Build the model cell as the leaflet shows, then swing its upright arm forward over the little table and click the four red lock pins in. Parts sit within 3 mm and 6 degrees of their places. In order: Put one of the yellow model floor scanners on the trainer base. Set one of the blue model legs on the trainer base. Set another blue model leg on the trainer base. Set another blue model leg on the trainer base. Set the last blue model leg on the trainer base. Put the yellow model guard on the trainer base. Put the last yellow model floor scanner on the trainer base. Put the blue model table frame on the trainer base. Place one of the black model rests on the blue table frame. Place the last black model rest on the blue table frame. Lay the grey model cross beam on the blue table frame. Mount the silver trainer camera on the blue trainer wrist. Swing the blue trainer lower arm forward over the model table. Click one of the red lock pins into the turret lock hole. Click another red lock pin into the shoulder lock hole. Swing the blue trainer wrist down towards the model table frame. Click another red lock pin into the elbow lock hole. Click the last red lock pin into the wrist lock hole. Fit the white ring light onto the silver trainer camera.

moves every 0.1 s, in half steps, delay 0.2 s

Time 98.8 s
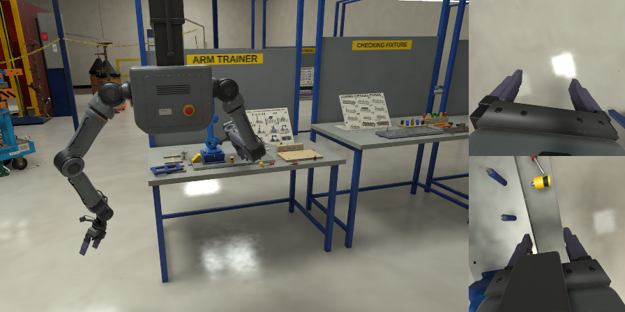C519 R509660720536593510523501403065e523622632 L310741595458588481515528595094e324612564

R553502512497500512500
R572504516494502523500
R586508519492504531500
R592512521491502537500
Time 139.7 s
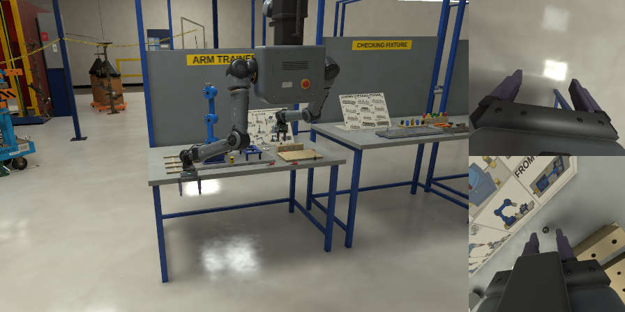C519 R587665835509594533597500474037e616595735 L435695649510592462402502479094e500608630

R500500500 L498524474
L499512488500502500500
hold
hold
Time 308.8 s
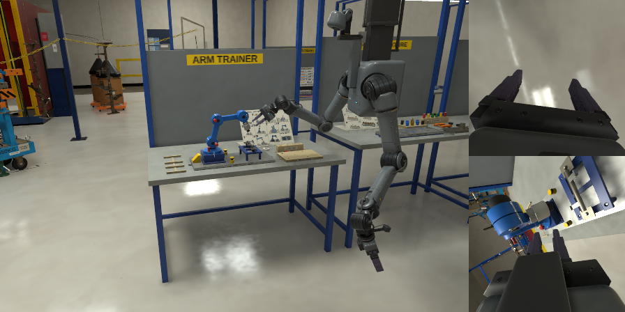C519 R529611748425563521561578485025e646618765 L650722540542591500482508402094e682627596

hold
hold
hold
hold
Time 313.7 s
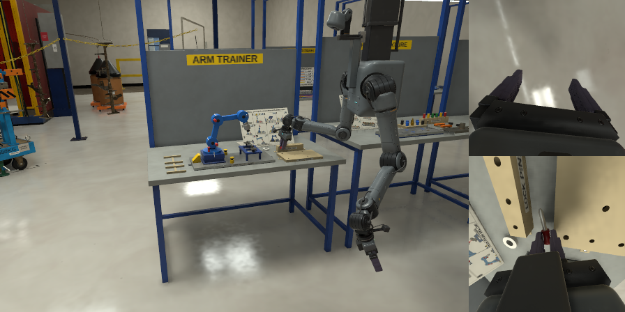C519 R578666786478595522546530416016e674629745 L651722540542591500482508402094e682627596

R431458439517464543500e537498505
R431452441519464543500e534494527
R431444439523466542500e526488548
R431438437525466540500e510486553
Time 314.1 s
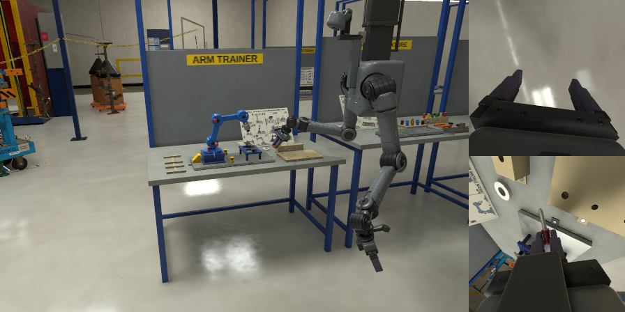C519 R564658773448582525552553432016e680629746 L651722540542591500482508402094e682627596

R435432437525466536500e494488549
R435426439527468532500
R437422441526468524500
R441420443524468518500
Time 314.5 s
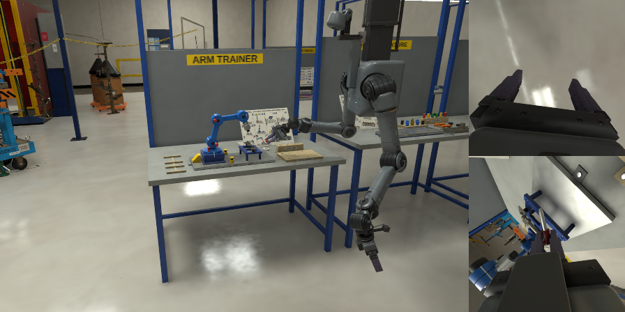C519 R548642758420556520546580461016e680626758 L651722540542591500482508402094e682627596

R443418444521466514500e452492522
R446416446519464513500e446490524
R446412454519464513500e441488521
R449412460517464513500e437486517
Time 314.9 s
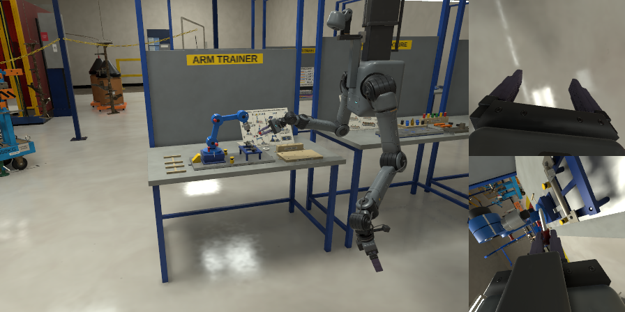C519 R535624745410544507543590487016e669624763 L651722540542591500482508402094e682627596

R454414474513466513500e437482519
R459424489509472511500e441480521
R470446502505482508500e455482518
R483470509502492504500
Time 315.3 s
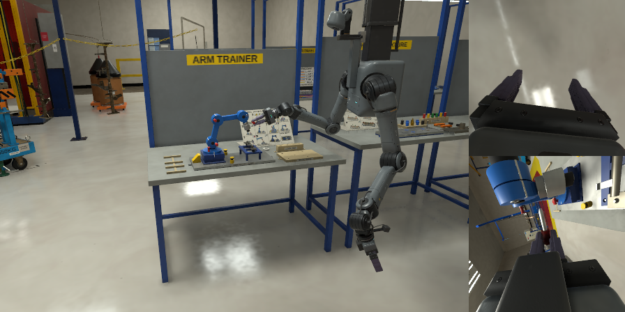C519 R525605739407535489534594506016e656621767 L651722540542591500482508402094e682627596

R493488509
hold
hold
hold
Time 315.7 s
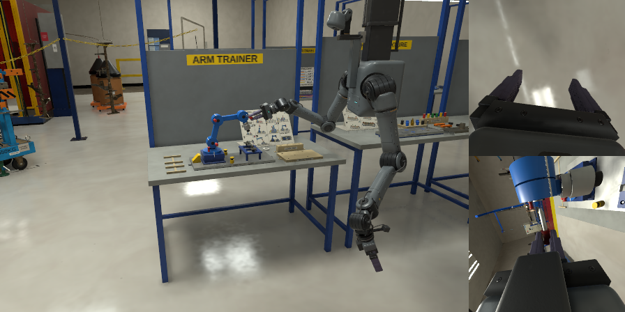C519 R523601740407533486532594508016e652619768 L651722540542591500482508402094e682627596

R498498502500502500500
R496498504500504500500
R495498508
R495498512
R495498518
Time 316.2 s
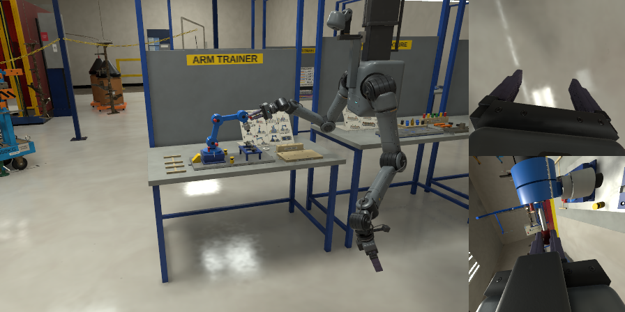C519 R522601741407533488533594508016e652619768 L651722540542591500482508402094e682627596

R496500520
R494502523
R494500527
R496498524
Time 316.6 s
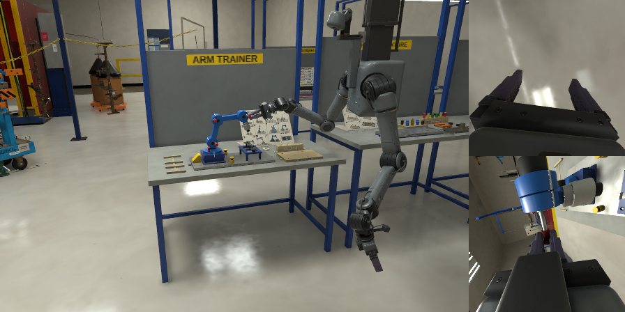C519 R521601746407533488533594508016e651618770 L651722540542591500482508402094e682627596

R496498524500498500500
R496496524
R496496528502498502500
R494496529
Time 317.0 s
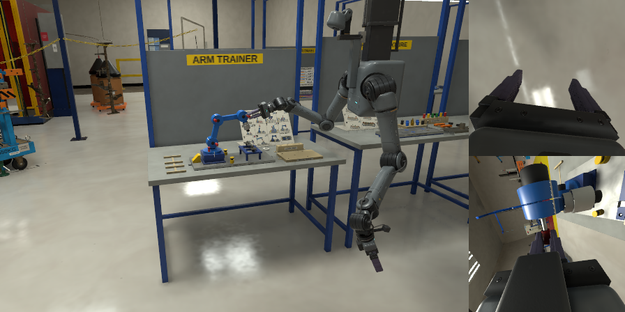C519 R520601749407533486532594508016e651617771 L651722540542591500483508402094e682627596

R492496531
R491496533
R491494535500506500500
R494494525
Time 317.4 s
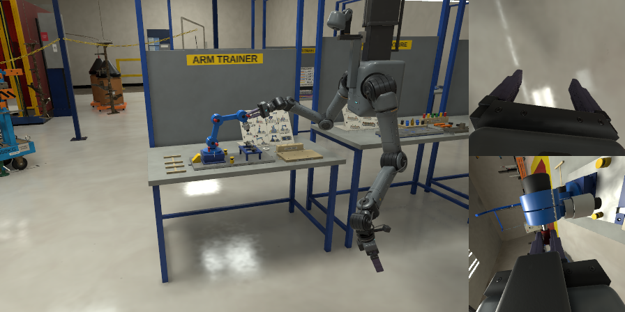C519 R519601753407533484532594509016e651616773 L651722539542591500483508402094e682627596

hold
hold
hold
hold
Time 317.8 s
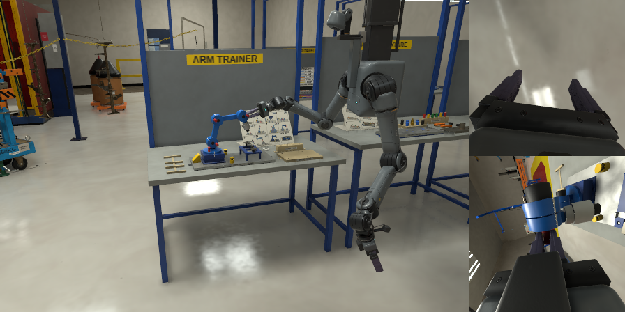C519 R519601755407533485532594509016e650615774 L651722539542591500482508402094e682627596

hold
hold
hold
R498496504
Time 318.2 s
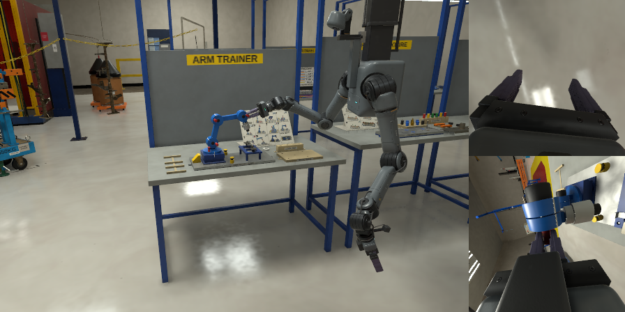C519 R519601755407533485532594509016e650615774 L651722539542591500482508402094e682627596

R500498494502506500500
R501500486
R503502482500504502518
R503502486
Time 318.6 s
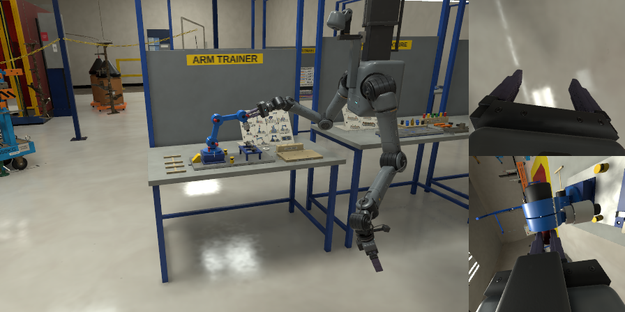C519 R519601754407534488533594508016e650616772 L650722540542591500482508402094e682627596

R501502492
hold
hold
hold
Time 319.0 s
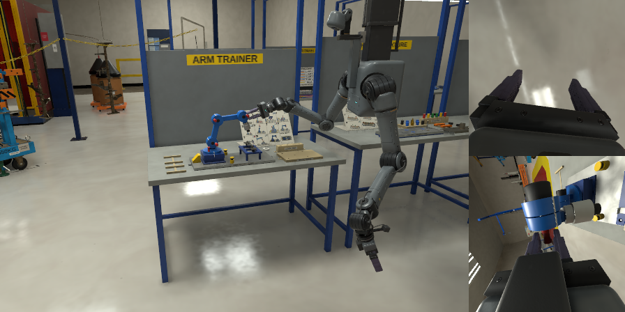C519 R519601752406533488532594508034e651617771 L651722540542591500482508402094e682627596

R502498500
R512494501
R527492506502500500536e519496517
R546494522512496499500
R559498539524490500500
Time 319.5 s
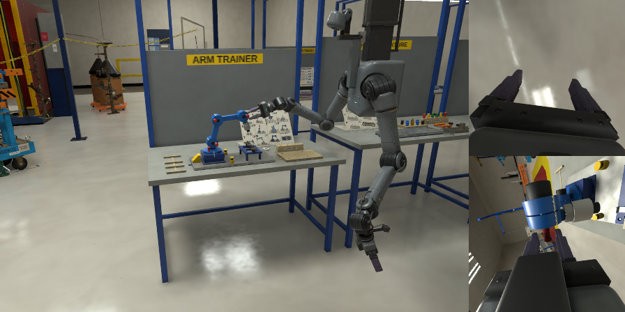C519 R522600752406533488532594509034e653617773 L650722540542591500482508402094e682627596

R550506548538482503500
R532516550548476504500
R520520549552476504500
R518522545553476506500
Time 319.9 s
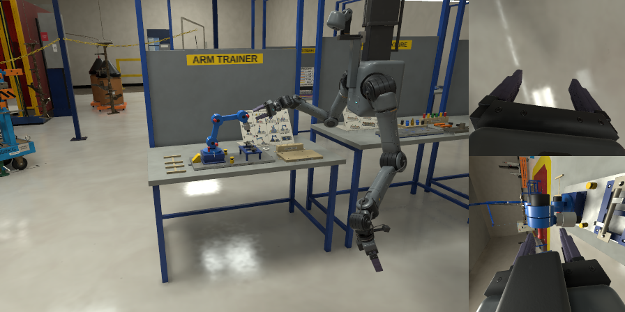C519 R532601762407535486528589537065e664612784 L651722540542591500483508402094e682627596

R515524543553474506500
R515524541553474506500
R513522537553476506500
R513524535551476506500
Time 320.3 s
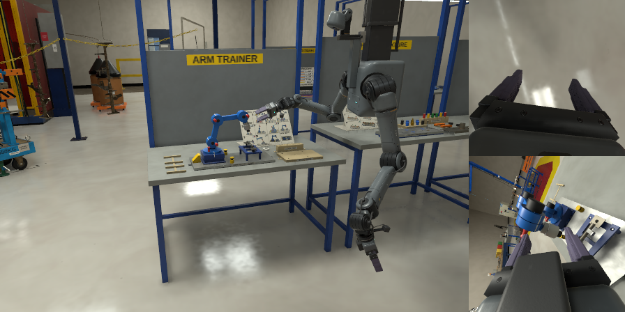C519 R536606772409537483513567573070e671604794 L651722540542591500483508402094e682627596

R513524535551474508500
R513524535553472508500
R513522533553474508500e515458531
R511522531551474508500e514458529
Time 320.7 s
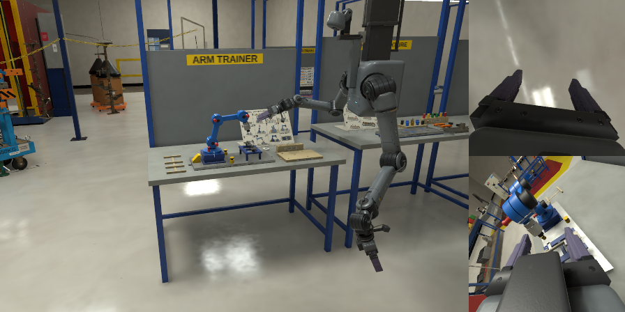C519 R538612779410539480493533594070e675596800 L651722540542591500483508402094e682627596

R511522531551472510500
R513522531551472510500
R512524529551474510500
R512524529549474510500
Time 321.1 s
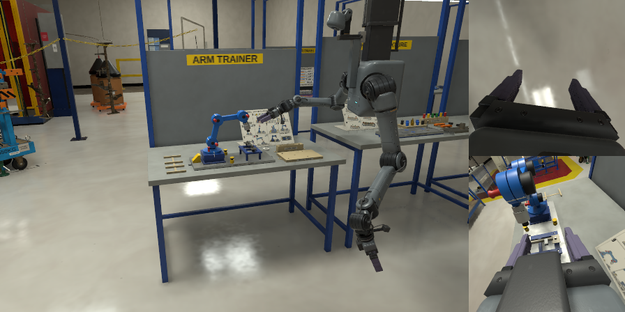C519 R541616786412541477472493596070e678587806 L651722540542591500482508402094e682627596

R512524527549472510500
R512524527551472510500
R510522529551472512500
R512524527549470512500
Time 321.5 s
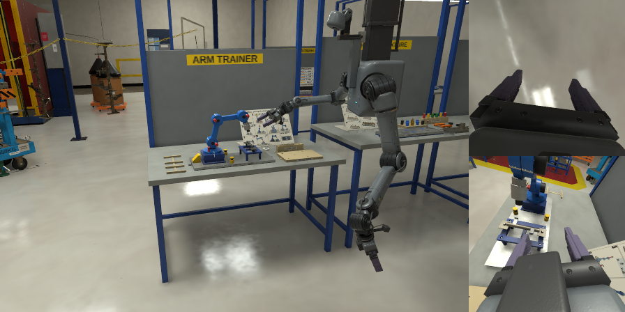C519 R543622792413543474455456578070e679580810 L651722540542591500482508402094e682627596

R512524527549470512500
R512524527549470514500
R512524525547470514500
R514526525547470512500
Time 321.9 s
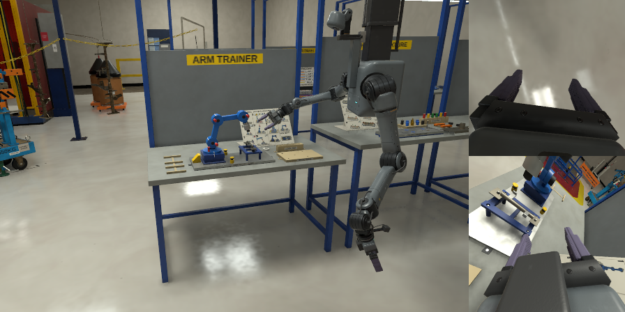C519 R546627799415544471447428544070e678574812 L651722540542591500482508402094e682627596

R512526525549470514500
R512526525547470514500
R514526525547470516500
R514526525547468516500
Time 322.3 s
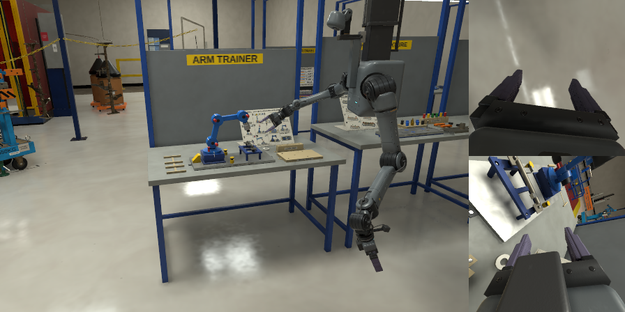C519 R549633804417546468450413503070e676570814 L651722540542591500482508402094e682627596

R514528523547468516500
R514528525545468516500
R516530523545468516500
R516532523545468516500
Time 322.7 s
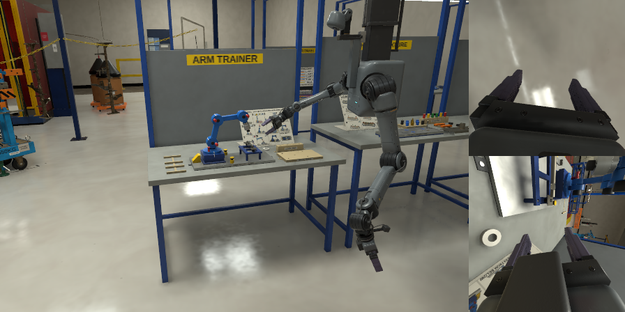C519 R552638809419548465464413465070e675569814 L651722540542591500482508402094e682627596

R516532523545468516500
R516534523546468518500
R516536523546468518500
R518538523546468518500
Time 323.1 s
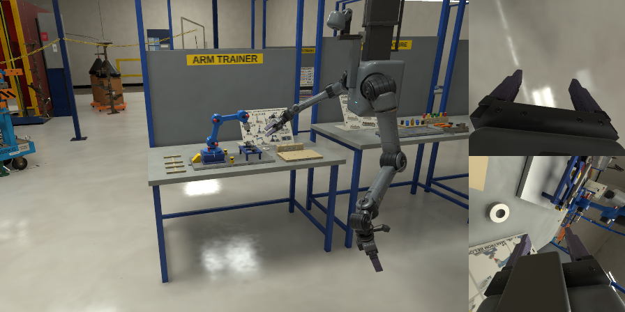C519 R555646815422550462491431428070e672571814 L651722540542591500482508402094e682627596

R520538520544466519500
R520542518544466521500
R517544517544466521500
R519550515544466521500
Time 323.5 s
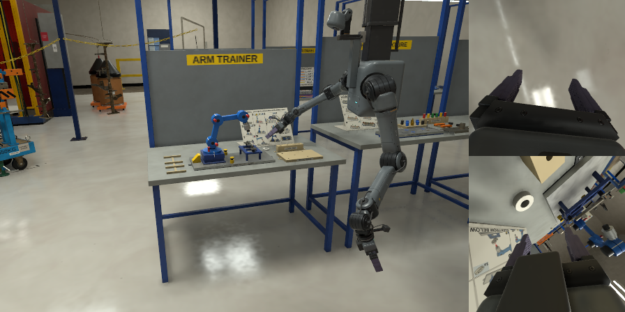C519 R559654819424551460521460411070e668573812 L651722540542591500482508402094e682627596

R513554507540468519500
R506556498535472517500
R497546492525480512500
R493532491515490507500
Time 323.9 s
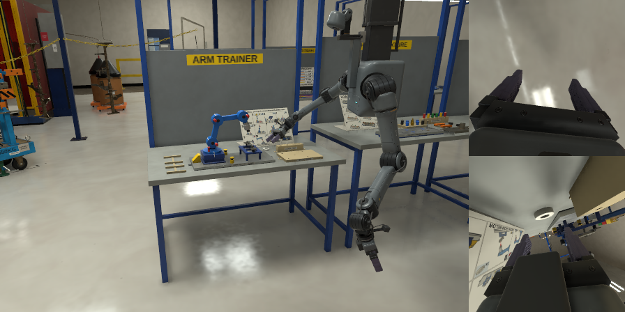C519 R562666821427553457546492412070e663579810 L651722540542591500482508402094e682627596

R496516494
R500506500502500500500
hold
hold
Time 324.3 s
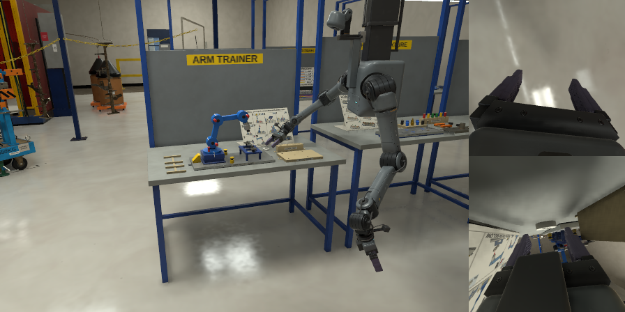C519 R562670820427553457550500414070e660582808 L651722540542591500482508402094e682627596

R494504494
R485510491
R477516486
R473518484
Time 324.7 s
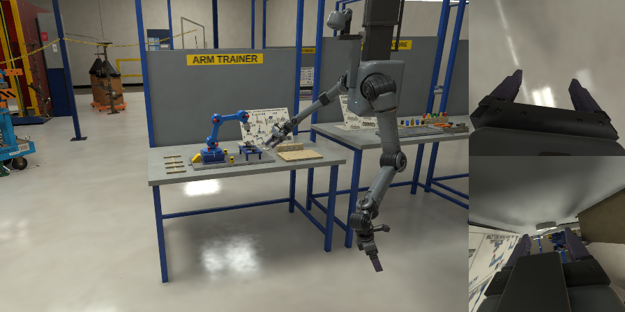C519 R560671819427553457550500414070e659583807 L651722540542591500482508402094e682627596

R477516486
R483512491500500500500
R492506497
hold
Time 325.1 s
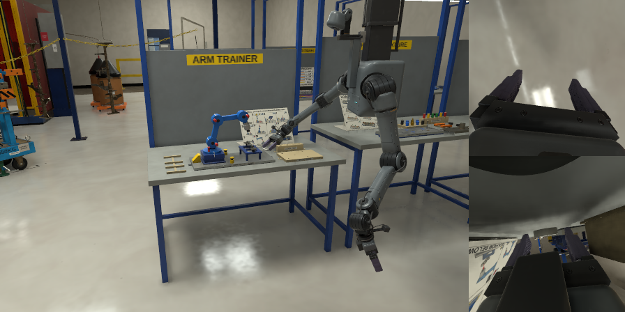C519 R555675816427553457550500414070e654586804 L651722540542591500482508402094e682627596

hold
R500500500500500500460
R500500500500500500460
R500500500500500500460
hold
R500500500500500500460
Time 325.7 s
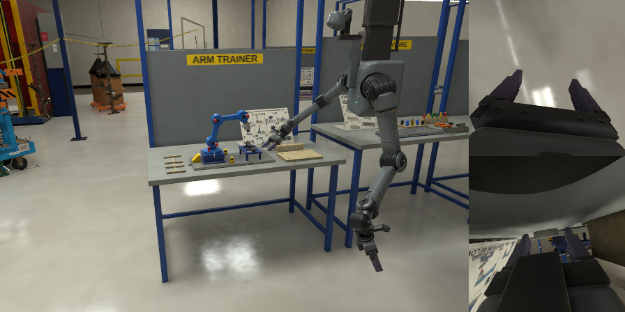C519 R555675816427553457550500414065e653587804 L651722540542591500482508402094e682627596

R500500500500500500460
R500500500500500500490
R500500500500500500490
R500500500500500500490
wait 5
R500488500
R500474498
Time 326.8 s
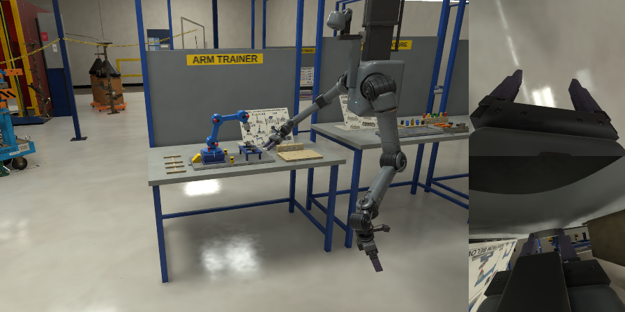C519 R555675816427553457550500414043e653587804 L651722540542591500482508402094e682627596

R499454488504508500500
R494438476508518497500
R491436463512530497500
R486440451516540499500
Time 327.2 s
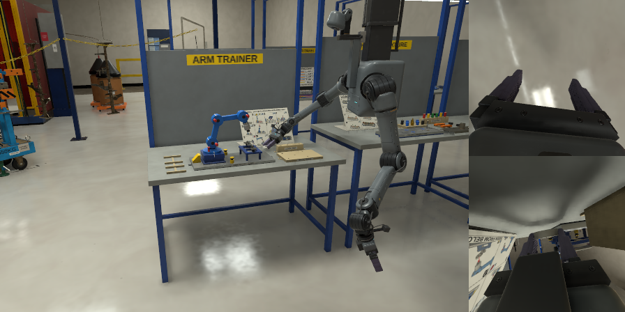C519 R554668814425554462546501411043e662579810 L650722540542591500482508402094e682627596

R483444441518548503500
R481446439520552504500
R477446434519552509500
R474446428517550511500
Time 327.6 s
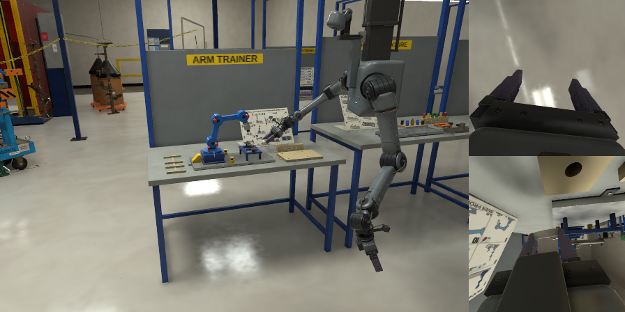C519 R552655803418557494517513402043e670571813 L651722540542591500482508402094e682627596

R472450424513542509500
R468454420506534506500
R459458417500526500500
R451466416493520493500
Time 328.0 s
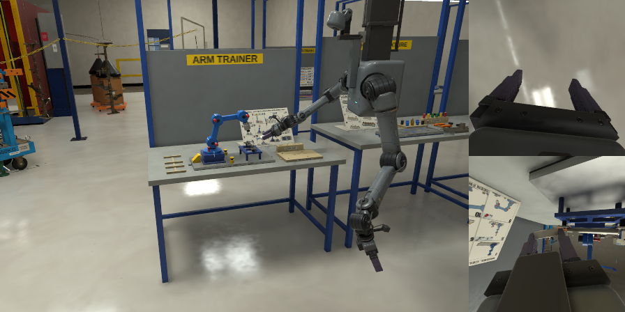C519 R546643787418551528482523404043e665584808 L651722540542591500482508402094e682627596

R441474420489522485500e426580426
R434480429488526477500e414590399
R431484445490526475500
R431482463494526476500
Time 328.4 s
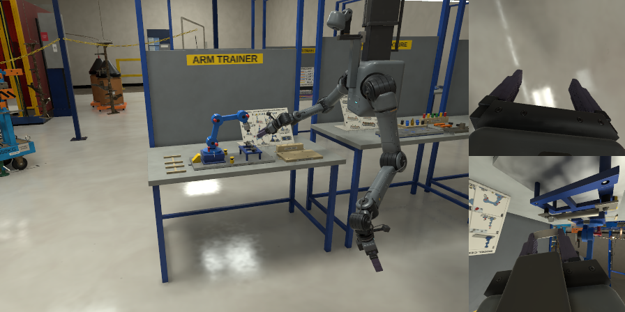C519 R535636769429559538467520408043e649601791 L651722540542591500482508402094e682627596

R446480482499518482500
R465480495499510492500
R486488501500504498500
hold
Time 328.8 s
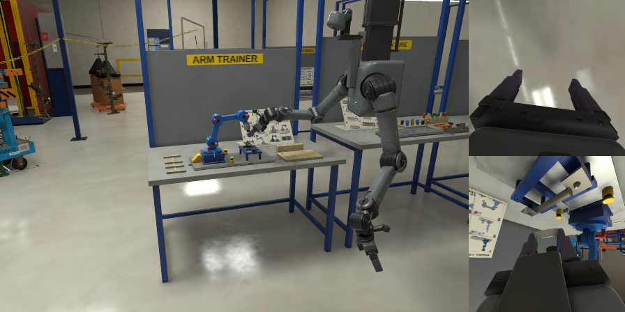C519 R522632762446570546456523413043e632605775 L650722540542591500482508402094e682627596

hold
hold
R500498498500502498500
R500496496498502496500
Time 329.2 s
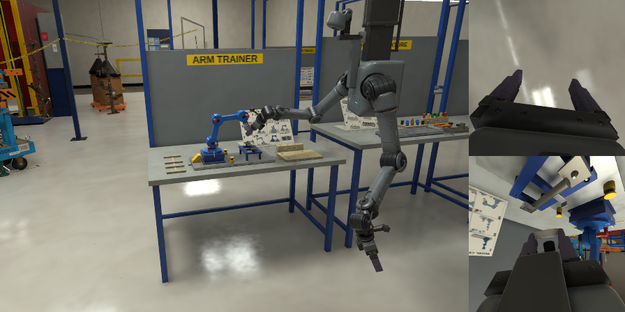C519 R521631762446570547455523414043e631605775 L651722540542591500482508402094e682627596

R498492494
R496486496
R494480498
R492476499
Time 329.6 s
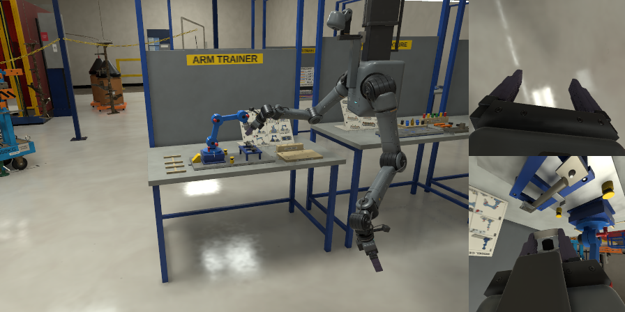C519 R520629761448572547455523414043e630606773 L651722540542591500482508402094e682627596

R490474499
R490474499500502502500
R492474501500502498500
R490466499502500496500
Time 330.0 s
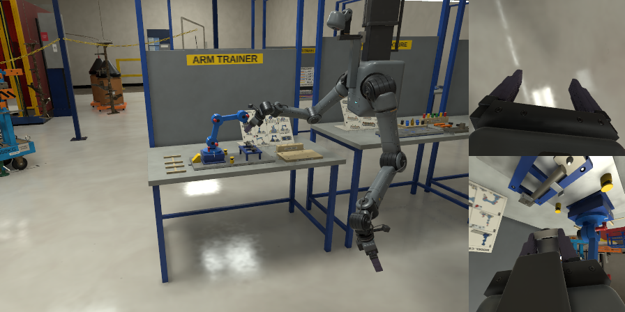C519 R519625761448572547454523414043e628605772 L651722540542591500482508402094e682627596

R488462499504500494500
R486460499504498494500
R484458497503498492500
R482456497504498494500
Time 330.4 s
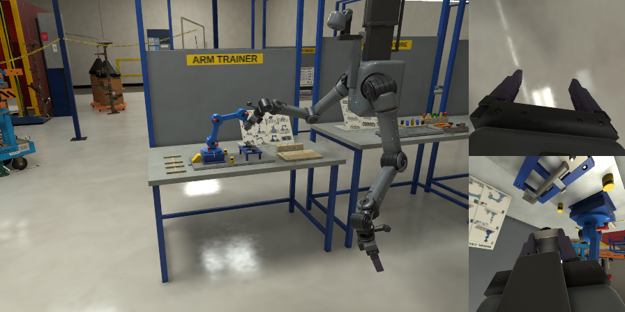C519 R519621761454574548455528415043e624604768 L652722540543590500482508402094e682627596

R482458497502500496500
R484464497
R482466497
R482470499500498506500
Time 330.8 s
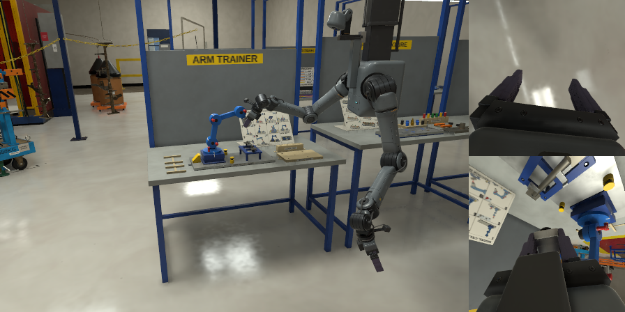C519 R518615761459577549457532415043e619602765 L651722540543590500482508402094e682627596

R482472499
hold
hold
R486482499
R492490499500500504500
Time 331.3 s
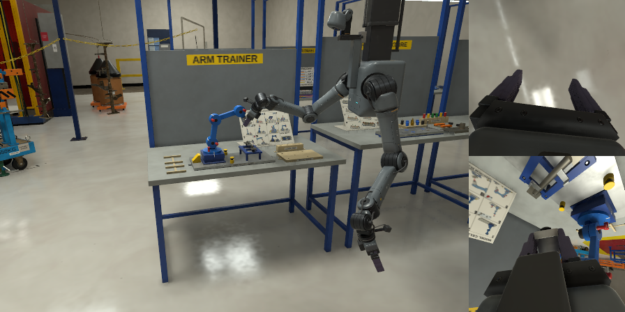C519 R517615761459577549458532415043e619602765 L652722540543590500482508402094e682627596

R496500498500500502500
R502512498500500500500
R506522498498500502500
R506528500498500506500
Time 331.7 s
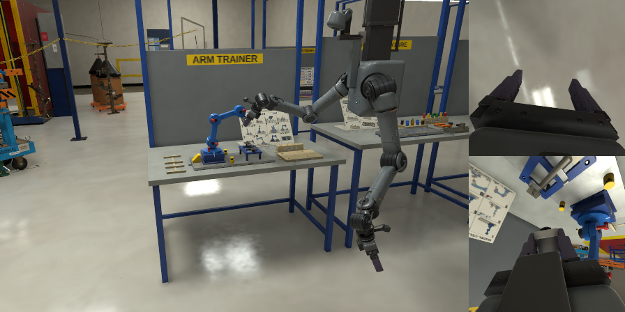C519 R517615761458576550458532415043e620602765 L651722540542591500483508402094e682627596

R506530502497500510500
R508532501497500510500
R508528501497500510500
R506524502497500508500
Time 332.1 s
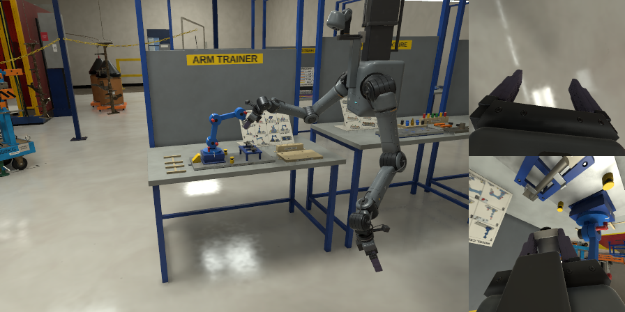C519 R518620761454574548456528415043e624604768 L650722540542591500483508402094e682627596

R504516500
hold
hold
hold
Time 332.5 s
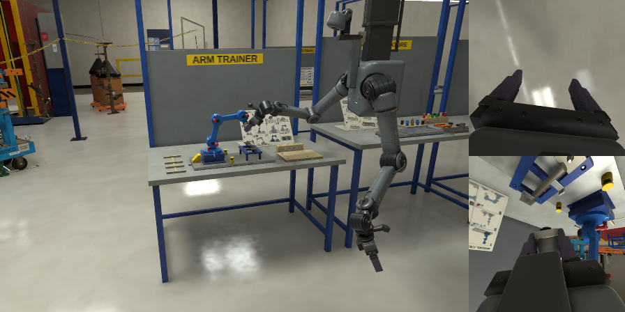C519 R519624761449572547454524414043e628605772 L651722540542591500482508402094e682627596

R500504500500500498521
hold
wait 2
R500500500
hold
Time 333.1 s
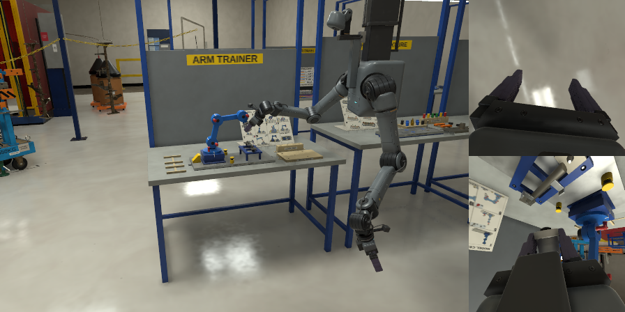C519 R519625761449572547454524414060e628605772 L651722540542591500482508402094e682627596

R502498500
R506492496
R511484489
R520470480
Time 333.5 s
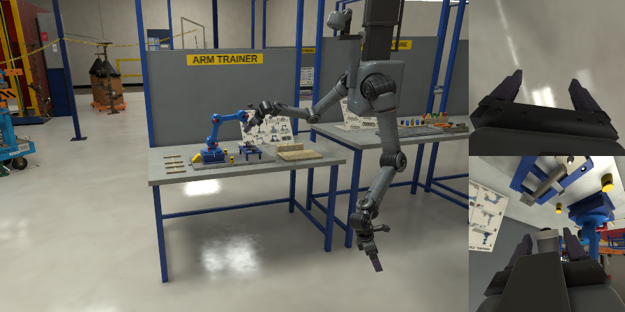C519 R519625761449572547454524414064e628605771 L651722540542591500482508402094e682627596

R528460468
R530468443500500502500
R528484422500500502530
R523498412e479492484
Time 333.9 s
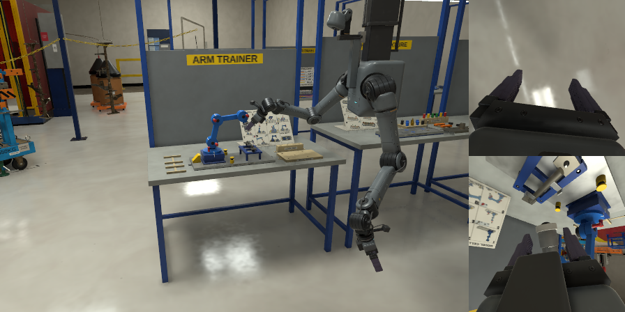C519 R524618755449572547454524414064e628606770 L651722540542591500482508402094e682627596

R519508410e474492480
R515510417e474494474
R514510429e478496474
R510506451e484496481
